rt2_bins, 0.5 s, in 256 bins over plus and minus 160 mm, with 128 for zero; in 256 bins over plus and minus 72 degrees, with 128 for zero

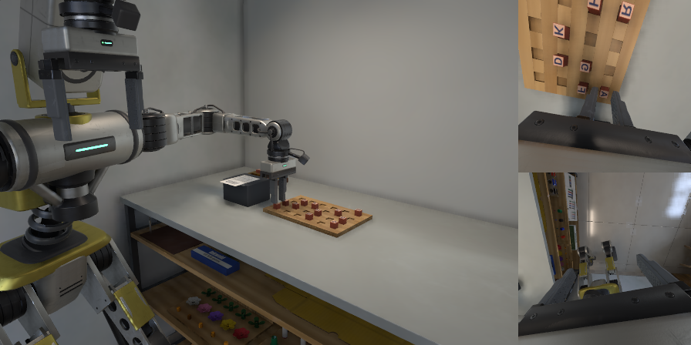R 313 -135 336, 0 0 -100, 0 -100 0, 110. L 313 476 46, 0 0 -100, -32 -95 0, 25. Base. Camera 724 -477 396, -43 87 -25, 89 45 0

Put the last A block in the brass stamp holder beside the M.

0 128 128 128 128 128 128 0 128 128 118 128 128 128 198 128 128 128
